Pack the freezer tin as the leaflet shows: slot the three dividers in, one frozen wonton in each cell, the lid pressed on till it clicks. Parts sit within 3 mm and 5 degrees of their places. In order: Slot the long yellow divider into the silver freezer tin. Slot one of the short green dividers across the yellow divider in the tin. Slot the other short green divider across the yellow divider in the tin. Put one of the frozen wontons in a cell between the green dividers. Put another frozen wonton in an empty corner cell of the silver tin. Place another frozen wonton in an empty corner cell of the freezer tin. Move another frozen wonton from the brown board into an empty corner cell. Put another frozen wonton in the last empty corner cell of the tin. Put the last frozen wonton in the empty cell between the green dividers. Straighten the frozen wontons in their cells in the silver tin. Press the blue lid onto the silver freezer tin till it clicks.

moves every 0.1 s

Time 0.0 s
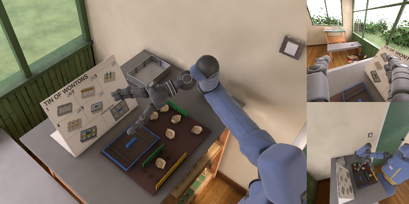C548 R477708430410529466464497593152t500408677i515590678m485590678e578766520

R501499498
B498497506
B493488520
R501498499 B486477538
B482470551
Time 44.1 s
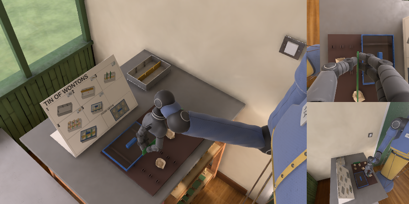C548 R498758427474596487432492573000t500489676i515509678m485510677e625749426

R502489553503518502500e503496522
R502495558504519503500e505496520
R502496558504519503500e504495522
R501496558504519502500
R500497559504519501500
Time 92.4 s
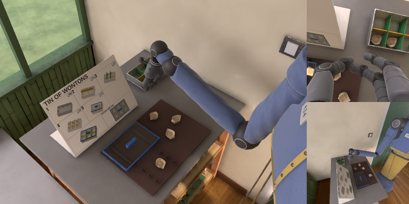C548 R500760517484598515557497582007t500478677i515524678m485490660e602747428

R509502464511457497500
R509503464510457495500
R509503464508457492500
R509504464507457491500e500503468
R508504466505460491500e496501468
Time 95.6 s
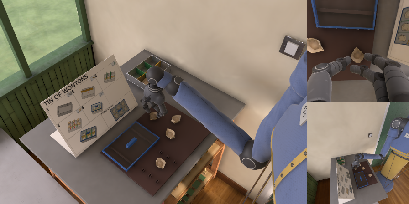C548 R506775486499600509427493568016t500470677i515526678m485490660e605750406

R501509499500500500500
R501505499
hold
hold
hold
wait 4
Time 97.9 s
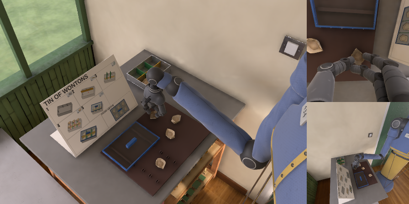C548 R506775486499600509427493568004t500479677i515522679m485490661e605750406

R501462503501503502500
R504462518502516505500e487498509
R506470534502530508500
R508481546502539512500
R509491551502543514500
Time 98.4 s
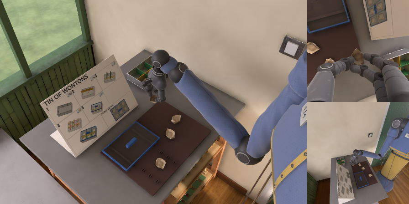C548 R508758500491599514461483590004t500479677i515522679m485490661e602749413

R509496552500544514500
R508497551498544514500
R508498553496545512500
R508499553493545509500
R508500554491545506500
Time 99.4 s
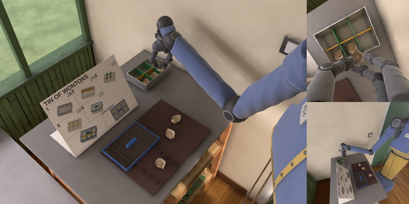C548 R516759556495600505594503533004t500479677i515522679m485490661e594736458

R506503536492531492500
R505504527495524494500
R502505515498514496500
R501505506500506498500
R501502501500502500500
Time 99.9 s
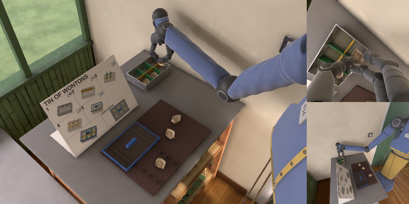C548 R518763571506600492599493488004t500479677i515522679m485490661e590726475

hold
hold
R501499499501500500500
hold
hold
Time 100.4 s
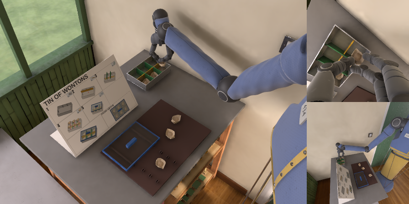C548 R518764571506600493599493487004t500479677i515522679m485490661e590726474

hold
R499501498500504498500
R497506498500507496500
R496513498501508496500
R497518498501507496500
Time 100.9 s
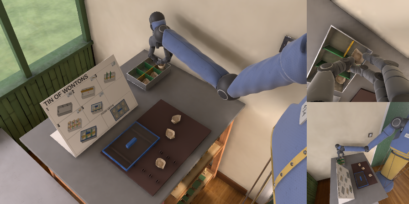C548 R517769571511599492597488477004t500479677i515522679m485490661e590725476

R499518498501504498500
R501515499
R501510499
R501505498500500500500
R500501498
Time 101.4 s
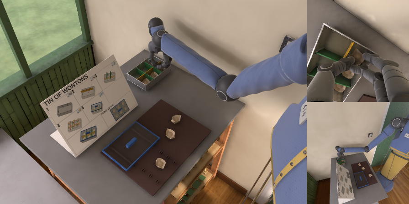C548 R516776571512599492596487475004t500479677i515522679m485490661e589725475

R500499499
hold
hold
Rt500492500i500504500
Rt500489499i500506500
Rt500489499i500507500
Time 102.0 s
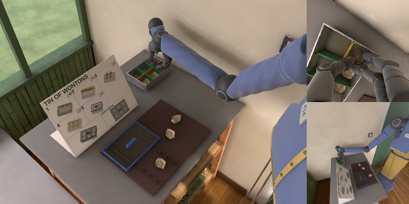C548 R517776571512599492596487475007t500478676i515524678m485490660e589725475

Rt500487500i500502500
Rt500489503i500501501
Rt500491505i500501502
Rt500498505
Rt500503504i500503503
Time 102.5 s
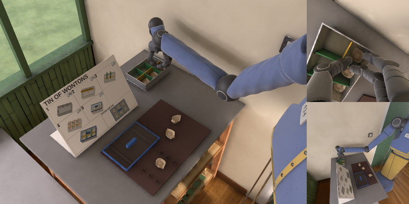C548 R516775571511599492596487476011t500473678i515523679m485490660e589725475

Rt500505502i500503502
Rt500506500i500504501
Rt500504497i500504499
Rt500500497i500504498
Rt500497498i500505498
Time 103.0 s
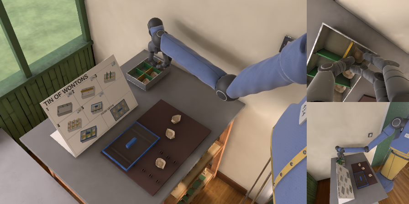C548 R516776571512599492596487475006t500479678i515524678m485490660e589725475

Ri500504499
Rt500498500i500503500
Rt500497501i500501502
R501494499t500496501i500498502
R501487499t500495501i500495502
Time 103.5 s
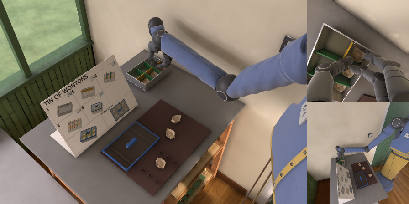C548 R516774571512599492596487475011t500474677i515525679m485490660e589725475

R501474495501500501500t500498501i500496501
R502463488502499502500t500502500i500499500
R505466471504497505500t500504499i500502499
R507476453506495508500t500504499e526527465
R508487440507493509500
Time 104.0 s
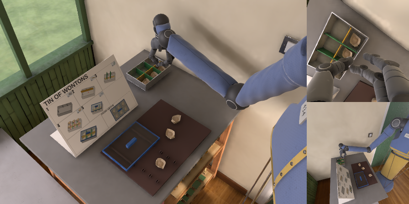C548 R518760556502600501598498480008t500477677i515524678m485490660e599732468

R507493437508492509500
R507497437507493508500
R507498438506493507500
R507499437505493506500
R507500437505493505500
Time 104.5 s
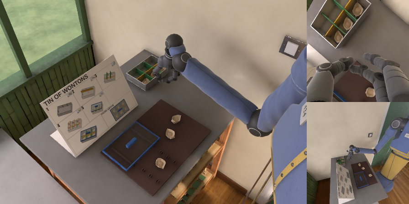C548 R520759526489598513599512493007t500477677i515524678m485490660e619745442

R507501438504493503500
R507501438502492502500
R507502438501492501500e528505471
R506504438500493500500
R506505439498493499500
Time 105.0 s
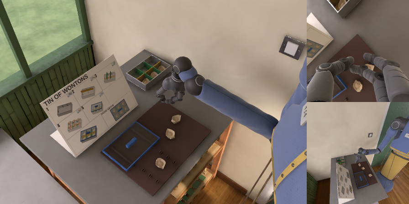C548 R523760492483597517598516507007t500477677i515524678m485490660e640748428

R506505439497493498500
R505505442497493497500
R505505446496493497500
R504504455496495498500
R503503464497496498500
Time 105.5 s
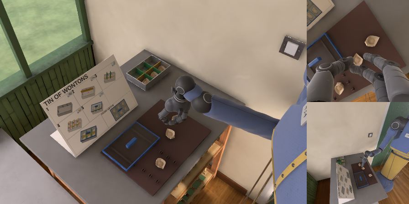C548 R526764460486598511597512519007t500477677i515524678m485490660e651747425

R502502475498497499500
R502501484498498499500
R501500492
R500499497
hold
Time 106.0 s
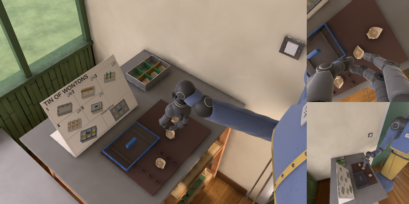C548 R526765454487599508597511521007t500477677i515524678m485490660e652747423

hold
hold
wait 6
Rt500493500i500502500
hold
hold
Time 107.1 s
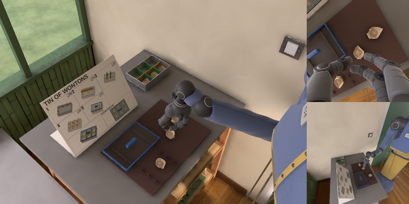C548 R526765454487599508597511521014t500471677i515526678m485490660e651747423

hold
hold
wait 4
R499503500499500497500
R497508501498499494500
R496514502497499492500
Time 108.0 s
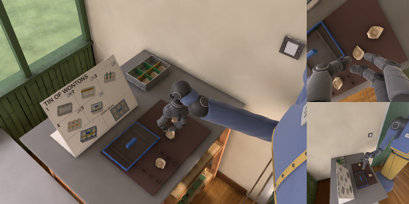C548 R525767455493600506597505522015t500470677i515526678m485490660e648747424

R496519503497500492500
R497520502497500494500
R499516500498500496500
R501510499499500497500
R501505499
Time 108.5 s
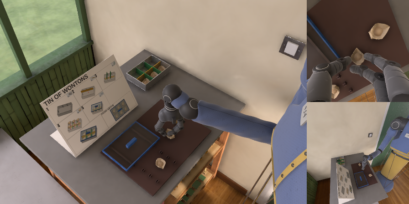C548 R524776456503600501597497522015t500470677i515526678m485490660e642748424

R501502499
R501500499
hold
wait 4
Rt500510500i500494500
hold
